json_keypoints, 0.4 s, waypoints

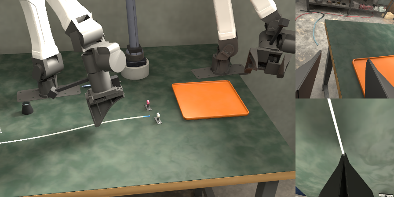R 293 -178 23, 25 19 -95, -97 3 -25, 0. L 280 350 118, 84 -44 -32, -45 -89 5, 75. Camera 1134 -260 642, -81 22 -54, 26 97 1
{"right": {"points": [263.1, -200.7, 137.3, 302.6, -178.7, 25.7, 283.2, -178.0, 20.7]}, "left": {"points": [179.2, 402.5, 156.5, 258.6, 307.5, 120.0, 301.1, 392.3, 115.1]}}

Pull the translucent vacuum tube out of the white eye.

{"right": {"points": [264.2, -224.9, 133.6, 302.2, -206.5, 20.9, 282.8, -206.2, 16.2]}, "left": {"points": [179.3, 402.4, 156.5, 258.6, 307.3, 119.9, 301.2, 392.1, 115.2]}}
